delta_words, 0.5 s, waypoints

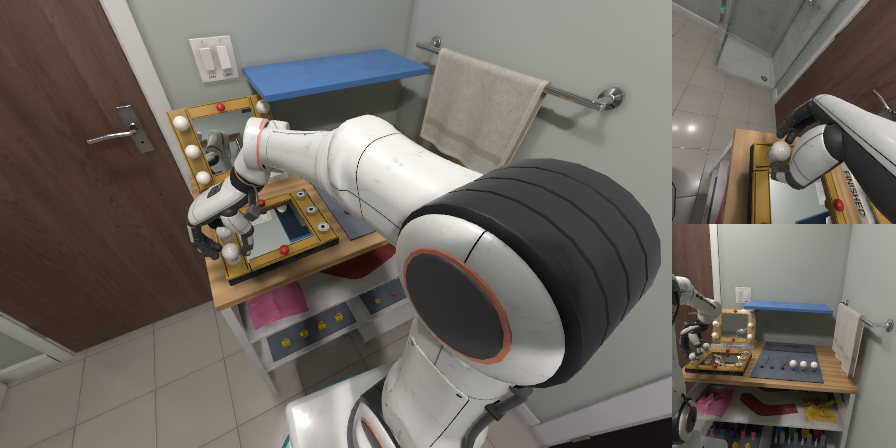R -249 496 413, 0 100 1, -100 0 0, 49, tips 22 31 176, 33 101 178, 9 101 178, -14 57 94, -30 56 84. Base. Head -20 45. Camera 584, 0 71 71, 100 0 0

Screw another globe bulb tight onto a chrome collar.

R away 1 tipnear 1 ccw 47 close 10t500506500i500492500m500493500r499500500l500500500 B500500500 E500500
